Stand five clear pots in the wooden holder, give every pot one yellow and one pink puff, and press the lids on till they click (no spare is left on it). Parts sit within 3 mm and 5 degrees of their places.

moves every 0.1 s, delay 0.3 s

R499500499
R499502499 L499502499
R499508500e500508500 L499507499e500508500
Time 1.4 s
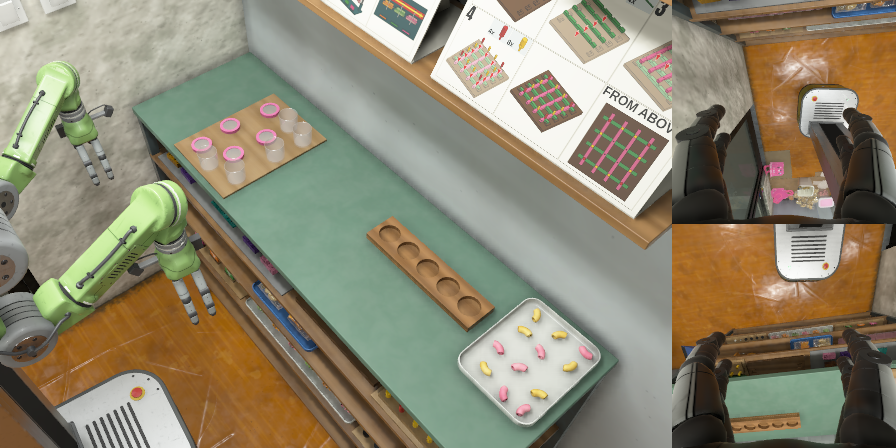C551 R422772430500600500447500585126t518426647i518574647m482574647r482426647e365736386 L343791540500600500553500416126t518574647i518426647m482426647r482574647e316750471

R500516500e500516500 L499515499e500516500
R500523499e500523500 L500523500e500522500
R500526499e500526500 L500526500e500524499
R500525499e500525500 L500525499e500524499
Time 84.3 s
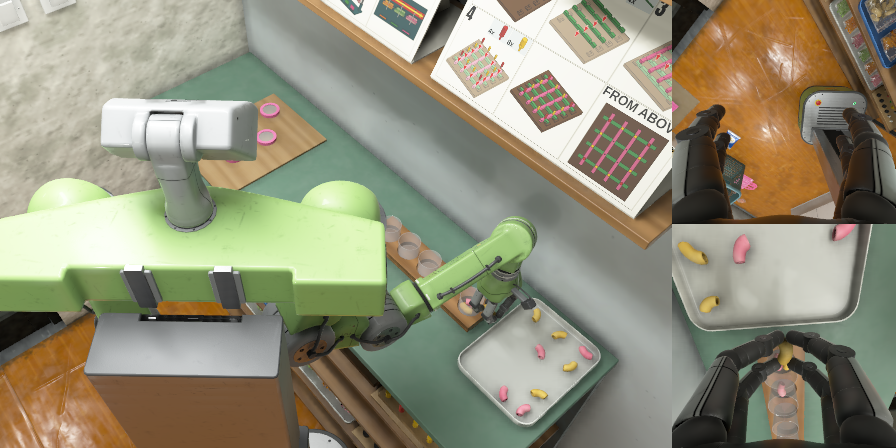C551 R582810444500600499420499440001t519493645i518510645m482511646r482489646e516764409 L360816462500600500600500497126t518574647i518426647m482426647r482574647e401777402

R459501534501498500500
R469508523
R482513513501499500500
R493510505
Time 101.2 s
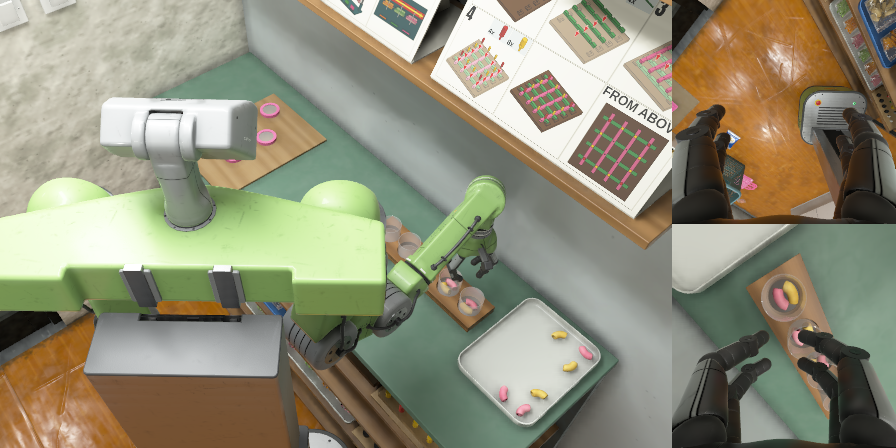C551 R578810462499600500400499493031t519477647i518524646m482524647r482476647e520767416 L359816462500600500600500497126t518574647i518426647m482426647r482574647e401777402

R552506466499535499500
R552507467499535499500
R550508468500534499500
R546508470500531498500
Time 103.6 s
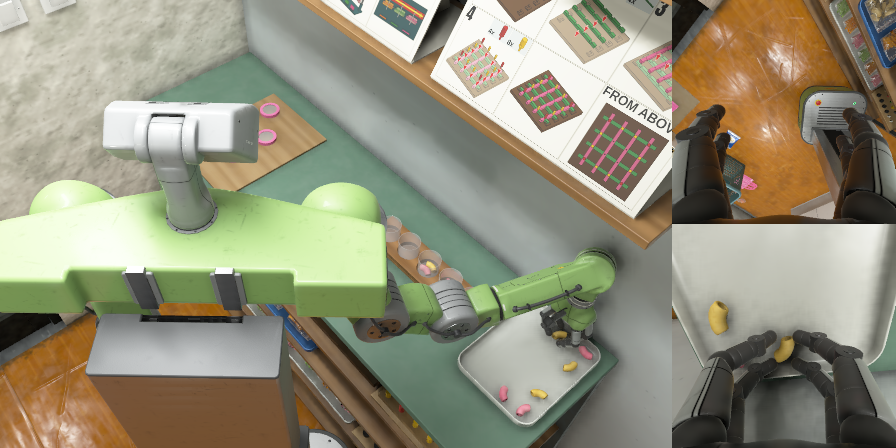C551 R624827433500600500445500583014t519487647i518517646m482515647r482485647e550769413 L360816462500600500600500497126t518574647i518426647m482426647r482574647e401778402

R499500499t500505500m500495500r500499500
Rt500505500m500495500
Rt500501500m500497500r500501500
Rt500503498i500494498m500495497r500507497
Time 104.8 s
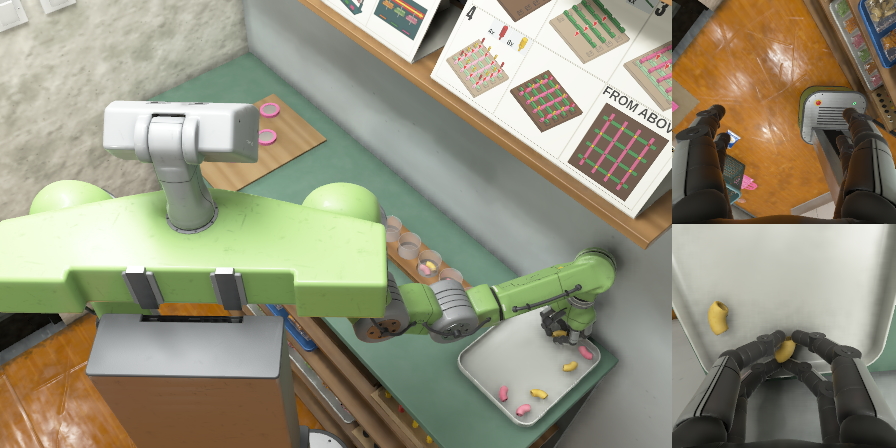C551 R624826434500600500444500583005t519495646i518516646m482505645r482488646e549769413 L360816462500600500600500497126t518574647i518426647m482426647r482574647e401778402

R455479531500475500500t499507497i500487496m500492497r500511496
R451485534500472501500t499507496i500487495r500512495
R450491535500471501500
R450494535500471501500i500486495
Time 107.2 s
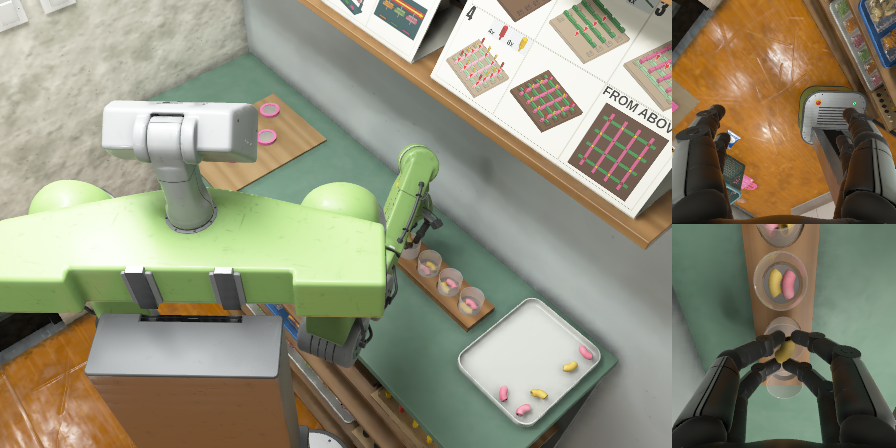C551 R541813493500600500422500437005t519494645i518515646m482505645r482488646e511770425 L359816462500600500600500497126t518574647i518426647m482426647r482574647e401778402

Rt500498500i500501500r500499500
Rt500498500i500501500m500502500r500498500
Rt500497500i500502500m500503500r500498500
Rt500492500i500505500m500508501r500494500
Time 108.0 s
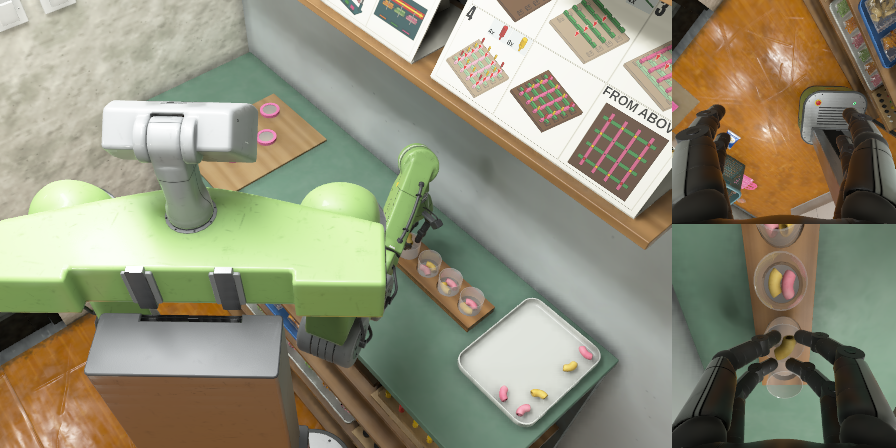C551 R541813493500600500422500437020t519486646i518522646m482512646r482481647e511770425 L359816462500600500600500497126t518574647i518426647m482426647r482574647e401778402

R507494491500497500500i500496500
R516490481500494500500i500496500
R529491466500490500500i500497500
R540495454500487500500t500503500i500498500m500498500r500503500
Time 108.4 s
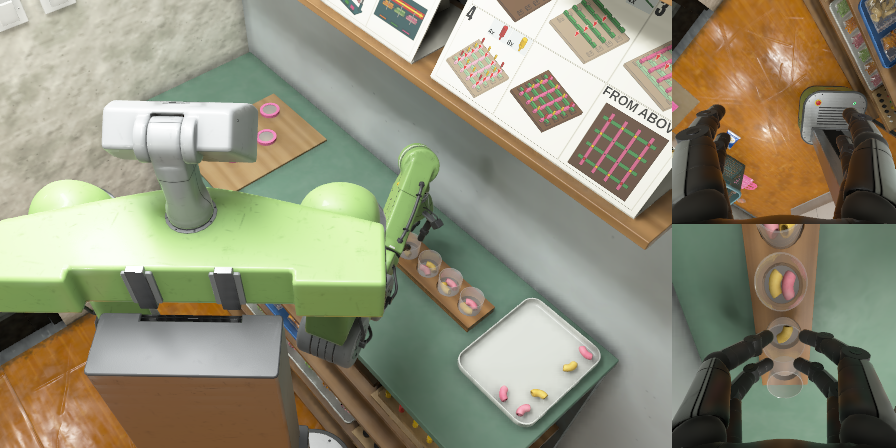C551 R543812492500600500423500436027t519481647i518523646m482519646r482479647e511770425 L359816462500600500600500497126t518574647i518426647m482426647r482574647e401778402

R546499448500485500500t500505500i500495500m500496500r500505500
R547501447500484500500r500505500e503491480 Le500501500
R546503446499484500500t500505500i500495500m500496500r500505500
R544503445499484499500t500505500i500495500m500496500r500505500
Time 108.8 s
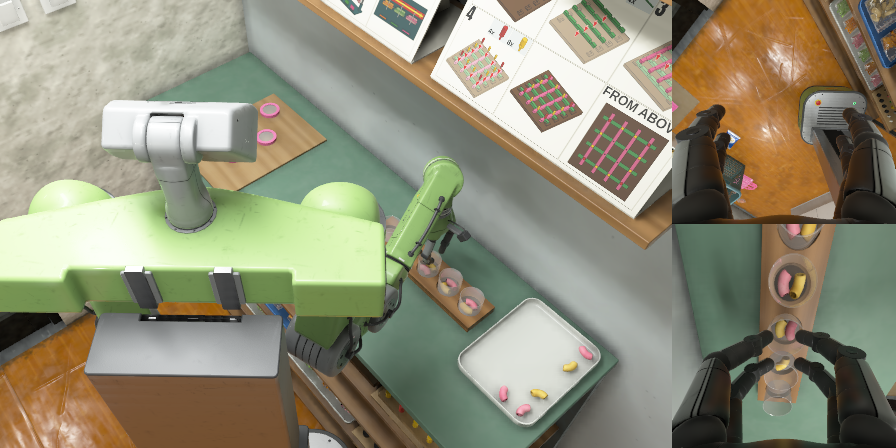C551 R558810475500600501435500424021t519483647i518520646m482518646r482482647e512767416 L359816462500600500600500497126t518574647i518426647m482426647r482574647e401778402

R541503442499484499500t500505500i500495500m500496500r500505500
R537503439499484499500t500505500i500495500m500496500r500505500
R531504436499484499500t500505500i500495500m500496500r500505500
R524503433499484499500t499505500i500495500m500496500r500505500
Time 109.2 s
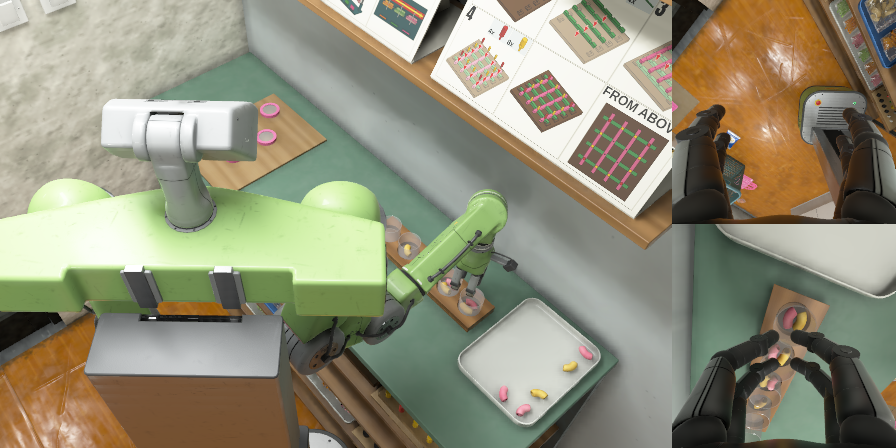C551 R576811452499600501455500411009t519489647i518514647m482514646r482487647e514764409 L359816462500600500600500497126t518574647i518426647m482426647r482574647e401778402

R511503431499484499500i500495500m500496500r500505500e491501485
R499503431499484499500i500495500m500496500r500504500e484503486
R490506436499485500500i500495500m500495500r500503500e480503488
R486508443499487500500t500502499i500497499m500498499r500503499e481506492
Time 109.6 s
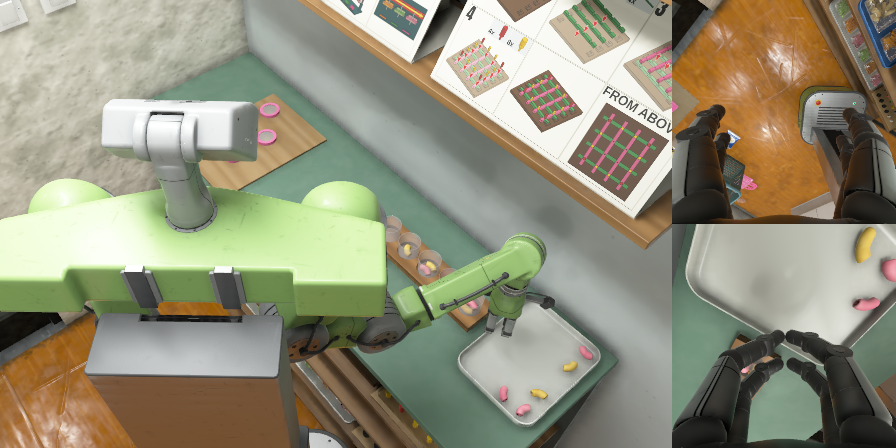C551 R586812424500600501477501403000t518495647i518509647m482509646r482493647e513763403 L360816462500600500600500497126t518574647i518426647m482426647r482574647e401778402

R489513459499490500500t500505498i500493497m500495498r500507497
R493515475499494500500
R497510489499497500500m500495498
hold
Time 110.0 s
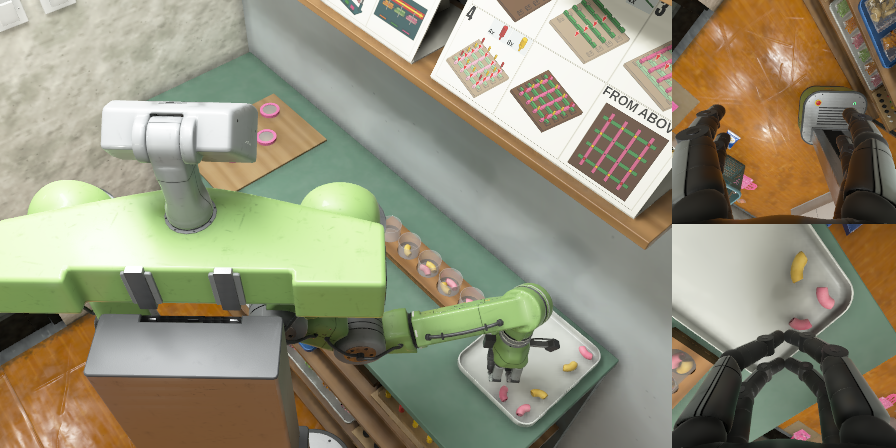C551 R582816401500600501495501400000t518494647i518507647m482508647r482494647e506766400 L359816462500600500600500497126t518574647i518426647m482426647r482574647e401778402

hold
Ri500494497
R501501500
R507508501500498500500i500495497
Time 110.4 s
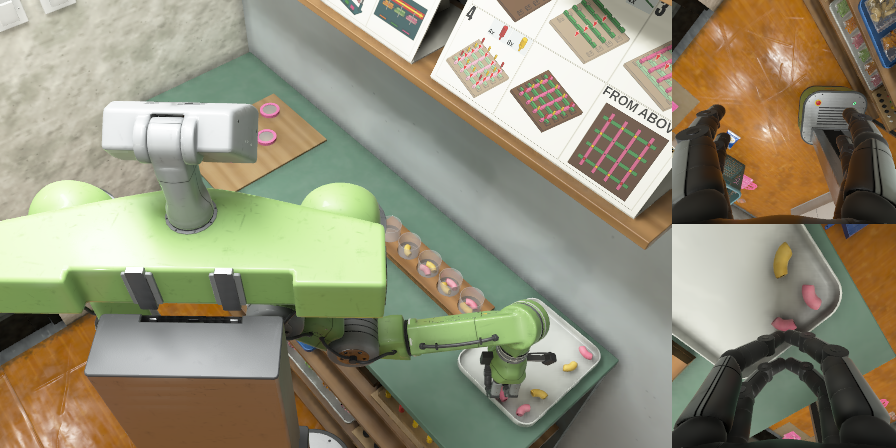C551 R581818398500600500498500400000t518495647i518507647m482508647r482495647e505766399 L360816462500600500600500497126t518574647i518426647m482426647r482574647e401778402

R512515503500496500500t500504498r500505498
R512518504500496500500
R508517503500497500500m500496498
R504511501t500503498
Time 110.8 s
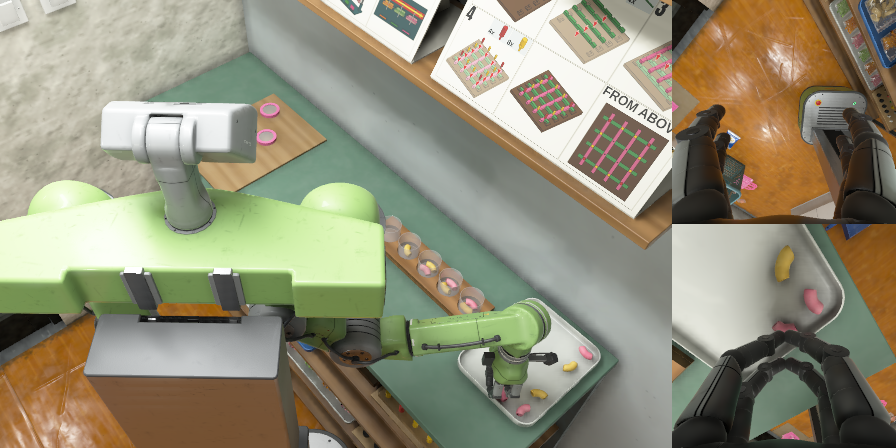C551 R583822399500600500501500400000t518495647i518507647m482508647r482495647e507768399 L359816462500600500600500497126t518574647i518426647m482426647r482574647e401778402

R501505500i500495498
R501501500
R504500501
R508500502t500503499
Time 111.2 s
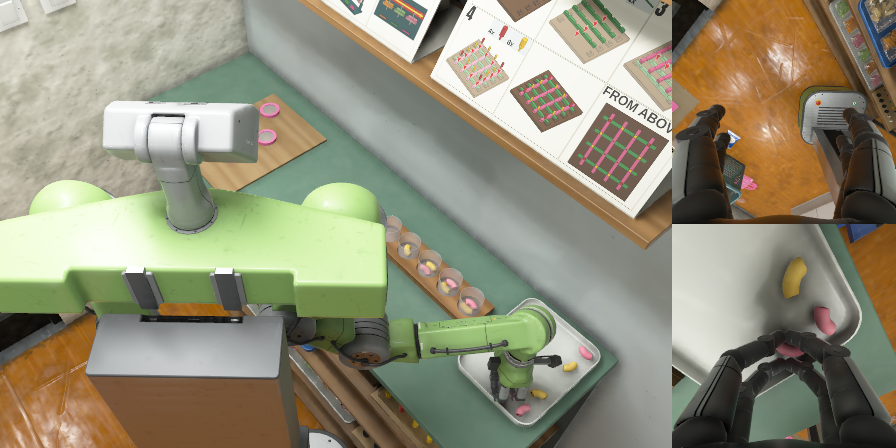C551 R586827400499600500503500400000t518495646i518507647m482508646r482495647e510769400 L360816462500600500600500497126t518574647i518426647m482426647r482574647e401778402

R510500502r500504498
R511499502
R510498502m500496498
R505496501t500503498i500496498
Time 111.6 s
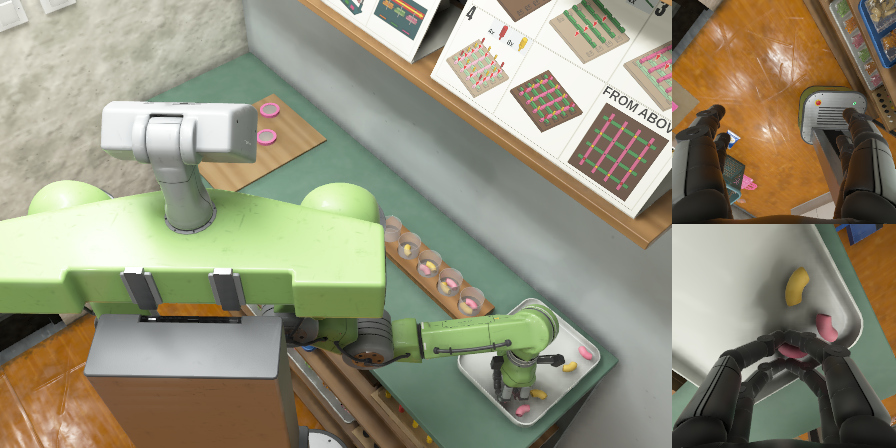C551 R589827401500600500503500400000t518495646i518507647m482508646r482495647e512769400 L359816462500600500600500497126t518574647i518426647m482426647r482574647e401778402

R499493500
R497489499t500502498r500504498
R498486499500501500500m500497498
R499488499500508500500t500497500i500501499m500501499r500499499
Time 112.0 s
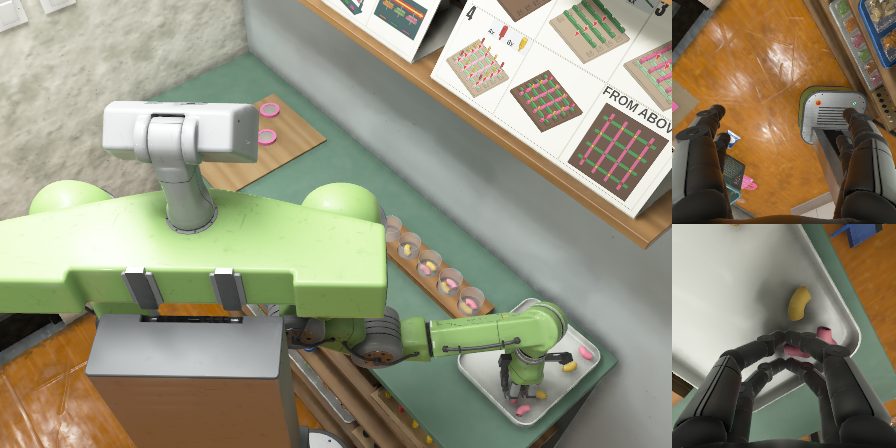C551 R591825401500600500503500400000t518495646i518508646m482508646r482495647e515769400 L360816462500600500600500497126t518574647i518426647m482426647r482574647e401778402

R500493499500517500500t500489500i500509500m500509500r500489500
R501497498500527500500t500484501i500515501m500513501r500483501
R501497498500534500500m500512501r500485501
R500497498500537500500
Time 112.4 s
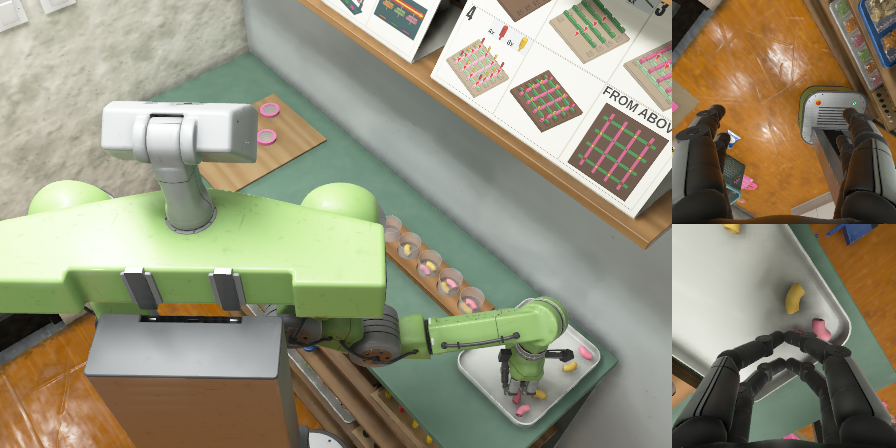C551 R591821401500600500491500400002t518491646i518509646m482510645r482493646e515768400 L359816462500600500600500497126t518574647i518426647m482426647r482574647e401778402

R500497498500539500500i500503500
R500497498500539500500m500501500r500499500
R501497498500539500500t500501500
R501497498500539500500i500499500
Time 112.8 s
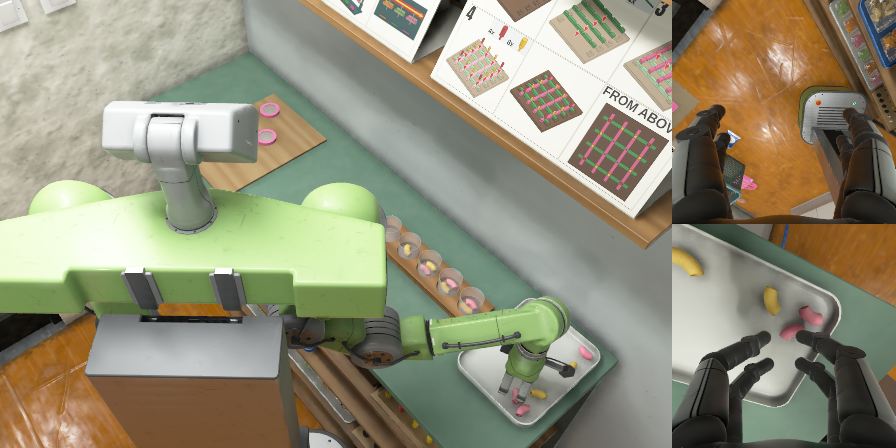C551 R591820401500600500442500418028t518478647i518522647m482521647r482479647e515770400 L360816462500600500600500497126t518574647i518426647m482426647r482574647e401778402

R500498498500538500500
R500498498500532500500m500499500r500501500
R500498499500525500500
R500499499500522500500
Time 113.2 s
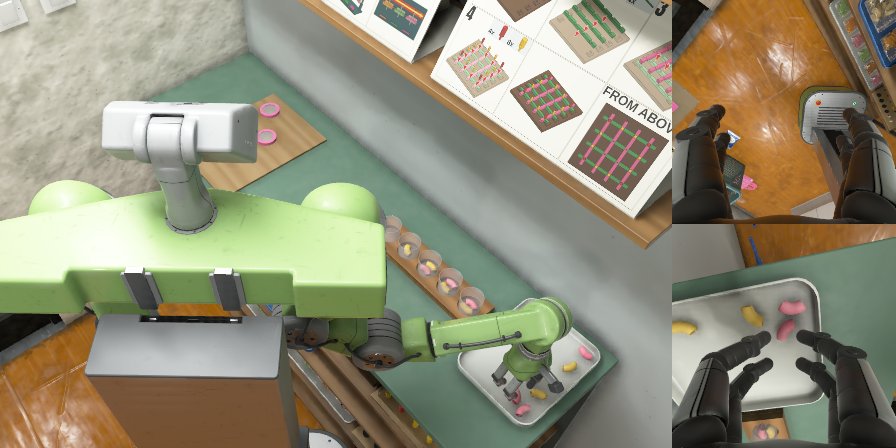C551 R592819400500600500407500462027t518479647i518521647m482522647r482478647e516772400 L360816462500600500600500497126t518574647i518426647m482426647r482574647e401778402

R501499499500520500500
R500499499500513500500
hold
hold
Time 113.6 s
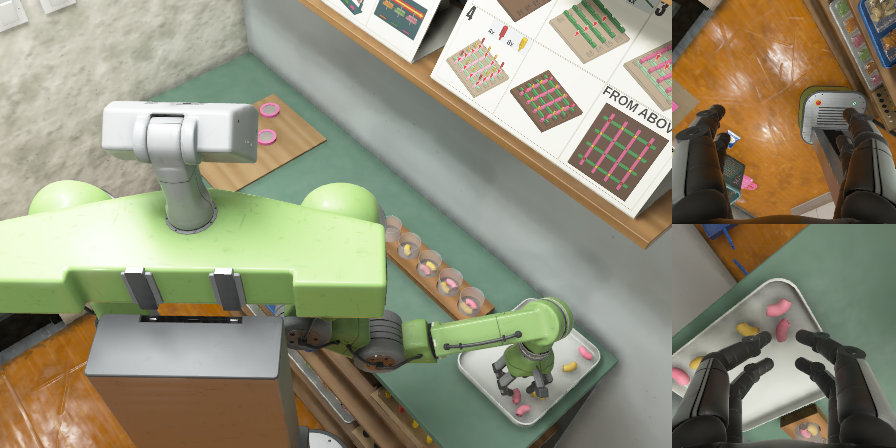C551 R592819400500600500400500496026t518479647i518521647m482521646r482479647e517773400 L360816462500600500600500497126t518574647i518426647m482426647r482574647e401778402

hold
hold
R502508502500507500500t500501500i500499500m500499500r500501500
R505517504500513500500
R505520504500512500500
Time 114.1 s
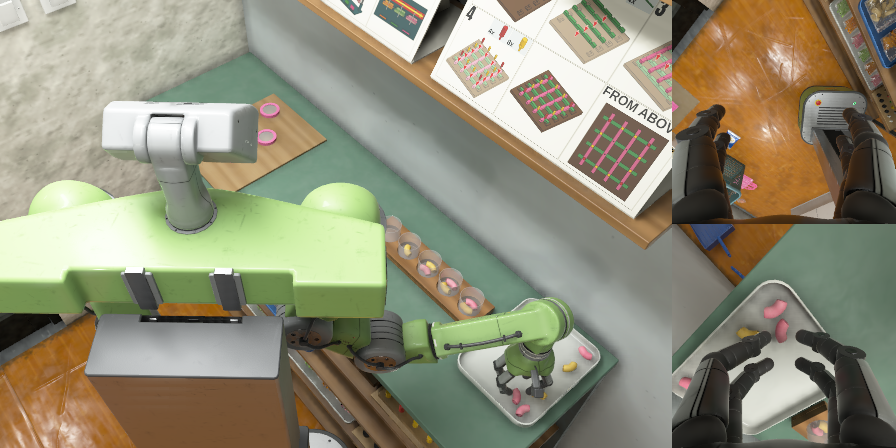C551 R592818399500600500400500500026t518479647i518521647m482521646r482479647e517773399 L360816462500600500600500497126t518574647i518426647m482426647r482574647e401778402

R503517502500508500500t500503500i500497500m500498500r500503500
R500511500t500505500i500495500m500495500r500506500
Rt500505500i500495500
R499501499t500505500i500495500m500495500r500506500
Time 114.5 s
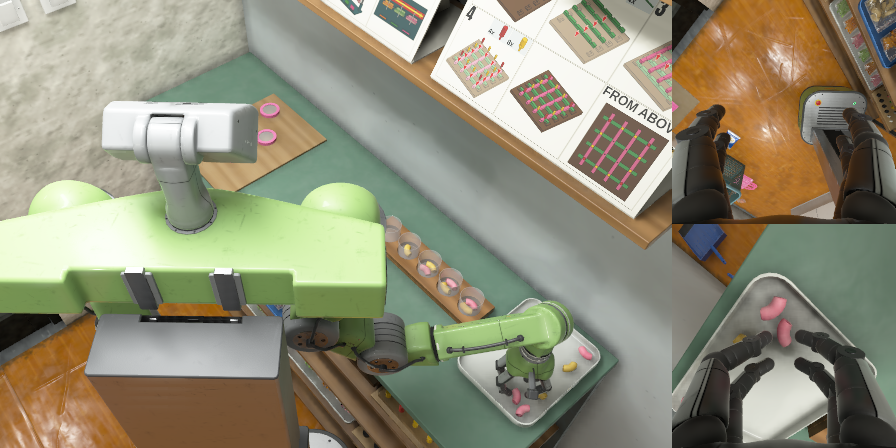C551 R594826401500600499401500516023t518480647i518520647m482520646r482481647e518777400 L360816462500600500600500497126t518574647i518426647m482426647r482574647e401778402

Rt500505500i500495500m500495500r500506500
Rt501500500i500499500m500495500r500506500
Rm500495500r500506499
R499501500t500499499m500495500r500506499
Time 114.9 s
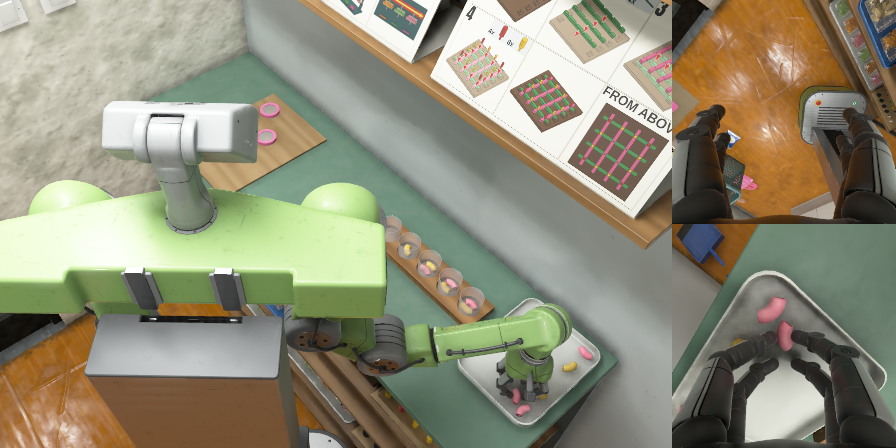C551 R594827401500600500401500517014t518486647i518515647m482514647r482487647e518777400 L359816462500600500600500497126t518574647i518426647m482426647r482574647e401778402

Rm500495500r500505500
Rm500495500
Rt500502500i500496499m500498499r500501499
Rt500506498i500491496m500493496r500506496
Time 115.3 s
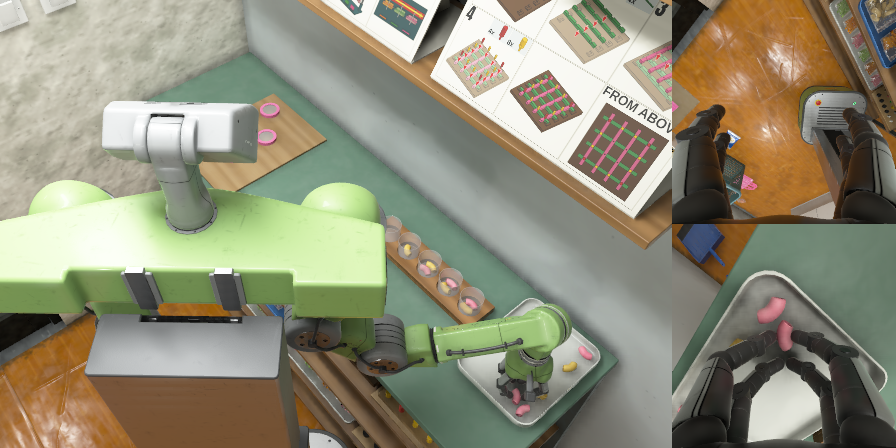C551 R594827401500600499401500517015t518484647i518515647m482509647r482494646e518777400 L360816462500600500600500497126t518574647i518426647m482426647r482574647e401778402

Rt500509497i500486495m500489494r500511494
Rt500510496i500486494m500488494r500512494
Ri500487495
R500497500
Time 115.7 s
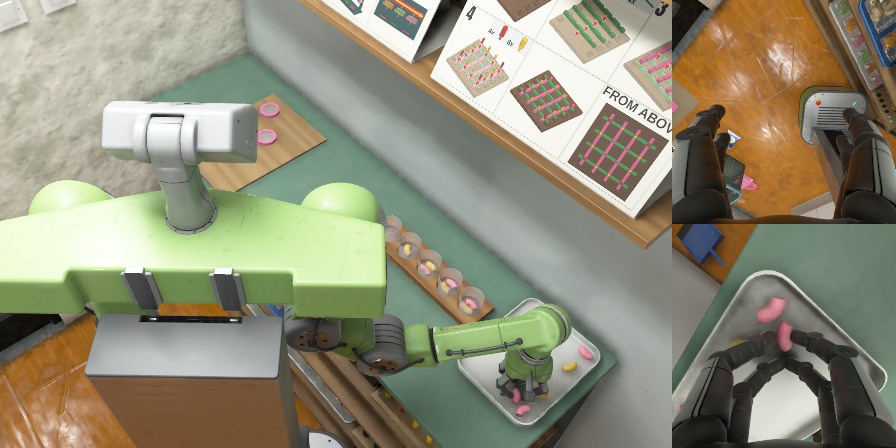C551 R594827401500600499401500517013t518485646i518514646m482507646r482495646e518777400 L360816462500600500600500497126t518574647i518426647m482426647r482574647e401778402

R499485502
R498473507501498500500
R495465521501495500500
R492466536500492500500
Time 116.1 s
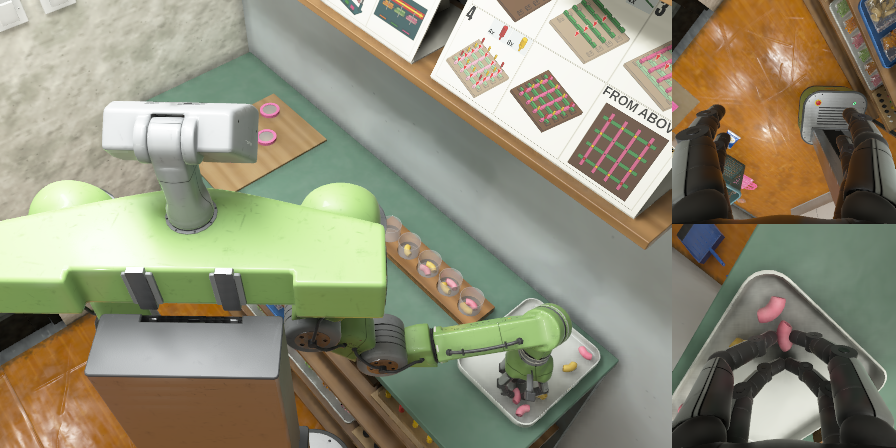C551 R594825401500600499401500517011t518486646i518513646m482506646r482495646e518777400 L360816462500600500600500497126t518574647i518426647m482426647r482574647e401778402

R489474551500489500500
R486485561500486501500
R482493565500485501500
R478496564500485500500
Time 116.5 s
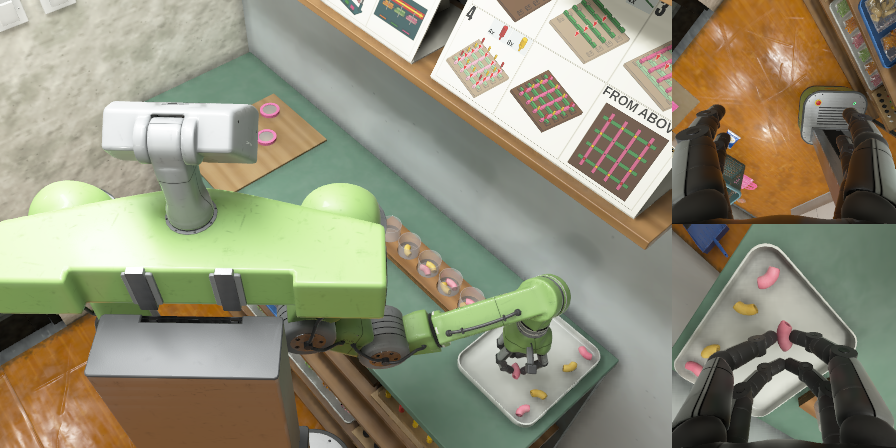C551 R591812415501600500400501506011t518486646i518513646m482506646r482495646e518771403 L359816462500600500600500497126t518574647i518426647m482426647r482574647e401778402

R473498562501486500500e495495513
R468498561501485501500
R464498558501485501500
R461498556501485500500
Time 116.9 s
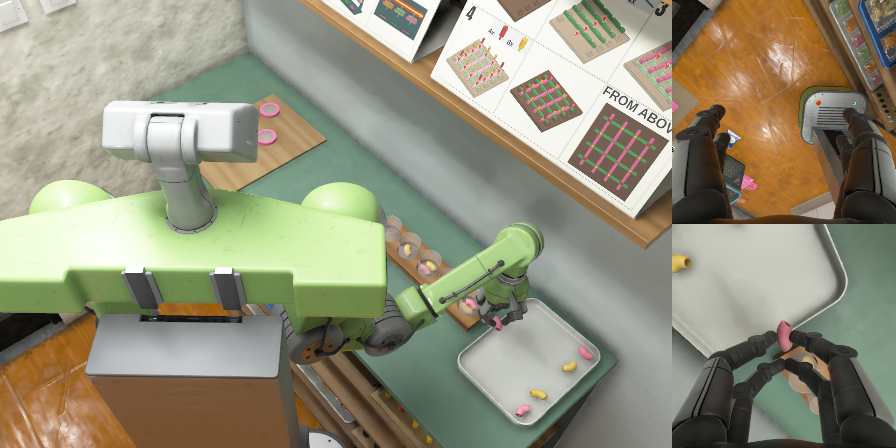C551 R582810442501600499401500485011t518486646i518513646m482506646r482495646e517770409 L360816462500600500600500497126t518574647i518426647m482426647r482574647e401778402

R458497554502485500500
R456497553502485501500
R455498552501485501500
R455500551501486501500
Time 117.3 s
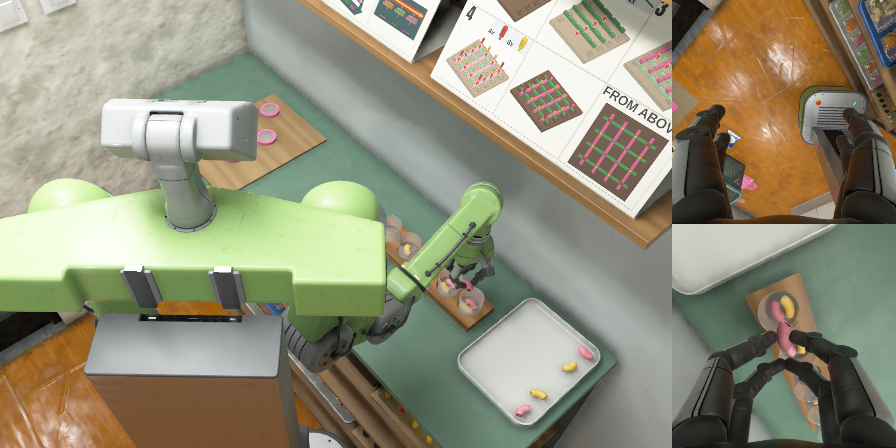C551 R566809467501600499407500463011t518486646i518513646m482506646r482495646e514769415 L359816462500600500600500497126t518574647i518426647m482426647r482574647e401778402

R458502547501487501500
R463505541501488501500
R472509530501491501500
R483510518501494500500
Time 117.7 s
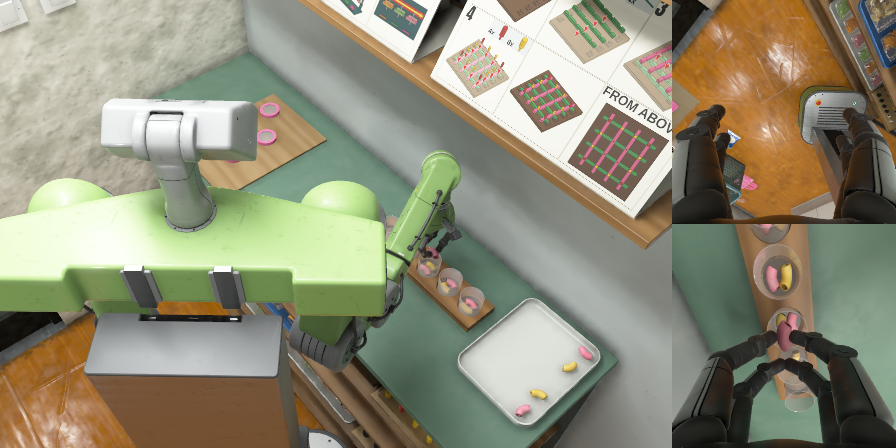C551 R548809488500600499416500445011t518486646i518513646m482506646r482495646e513768424 L359816462500600500600500497126t518574647i518426647m482426647r482574647e401778402

R492507508
hold
hold
hold
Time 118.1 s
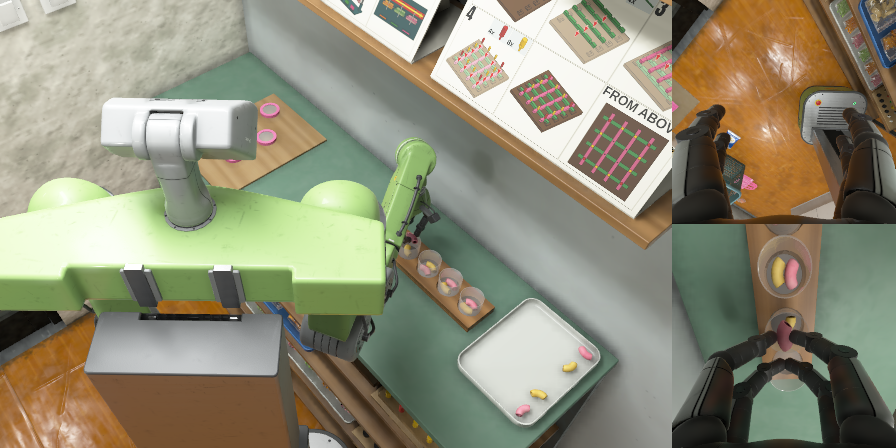C551 R540813497500600499422500438011t518486646i518513646m482506646r482495646e511770429 L359816462500600500600500497126t518574647i518426647m482426647r482574647e401778402

R500500499501500500500
hold
Rt500505498i499494498m500494497r500506497
Rt500499500i500499500m500499500r500501500
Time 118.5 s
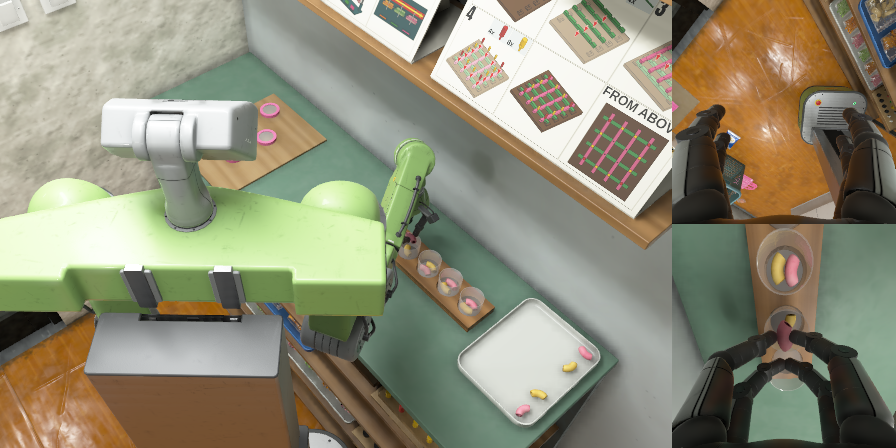C551 R540813497500600500422500437011t518486646i518513646m482506646r482495646e511770428 L359816462500600500600500497126t518574647i518426647m482426647r482574647e401778402

Ri500501500m500501500r500499500
Rt500498500i500502500m500502500r500498500
Rt500498500i500502500m500502500r500498500
Rt500497500i500503500m500503500r500497500
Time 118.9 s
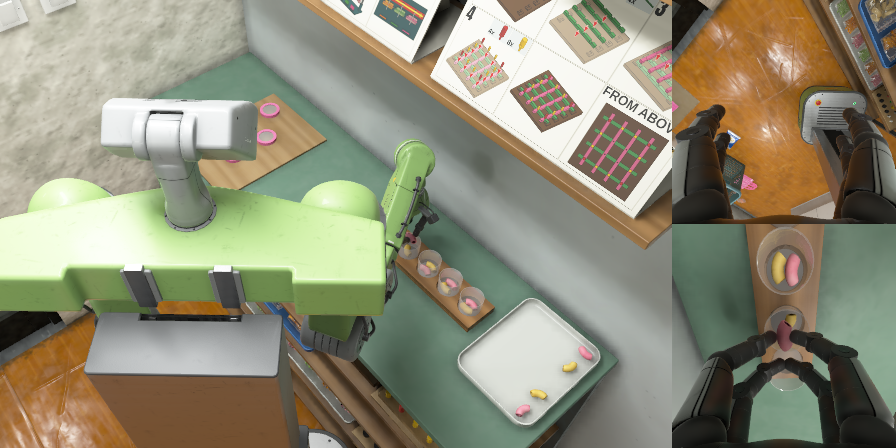C551 R540813497500600500422500438014t518484647i518514647m482508646r482494646e511770428 L359816462500600500600500497126t518574647i518426647m482426647r482574647e401778402

Rt500495500i500505500m500510500r500489500
Rt500497500i500504500m500510500r500489500
Rt500499500r500490501
Rt500501500
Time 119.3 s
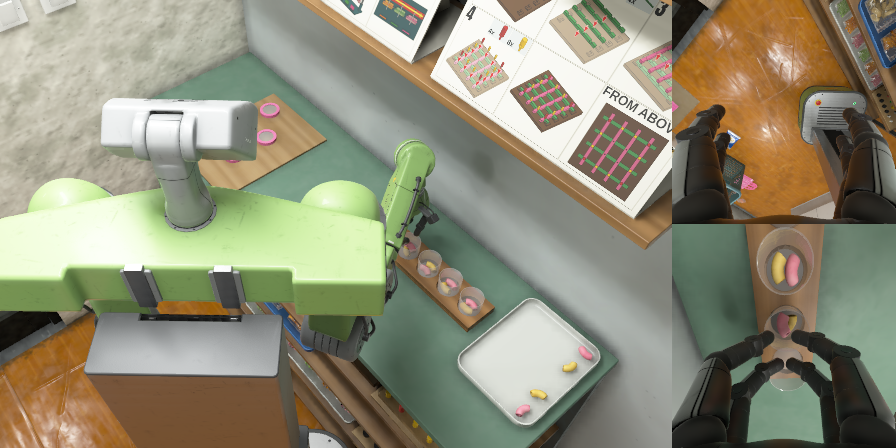C551 R540813497500600500422500438021t518481647i518517647m482511646r482490646e511770428 L359816462500600500600500497126t518574647i518426647m482426647r482574647e401778402

R503496495t500497500i500504500m500506501r500494501
R510491487r500495500
R520490475500499500500
R531492462m500502500
